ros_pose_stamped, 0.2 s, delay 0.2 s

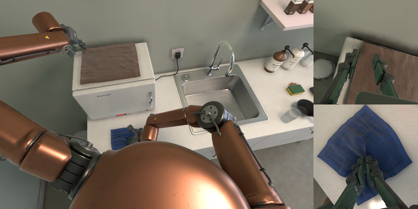R 265 311 936, -6 50 -87, 99 11 0, 5. L 497 690 1327, 47 26 -84, 59 -80 9, 36. Camera 41 29 1951, 45 21 -87, 43 -90 0
right_pose: {position: {x: 0.2648, y: 0.3108, z: 0.9361}, orientation: {x: -0.644, y: -0.720, z: -0.173, w: 0.193}}
right_gripper: {position: 0.0051}
left_pose: {position: {x: 0.4973, y: 0.6902, z: 1.3272}, orientation: {x: -0.908, y: -0.312, z: -0.275, w: 0.047}}
left_gripper: {position: 0.0364}

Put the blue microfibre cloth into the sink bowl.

right_pose: {position: {x: 0.2656, y: 0.3089, z: 0.9457}, orientation: {x: -0.644, y: -0.720, z: -0.172, w: 0.193}}
right_gripper: {position: 0.0064}
left_pose: {position: {x: 0.4972, y: 0.6903, z: 1.3270}, orientation: {x: -0.908, y: -0.312, z: -0.275, w: 0.047}}
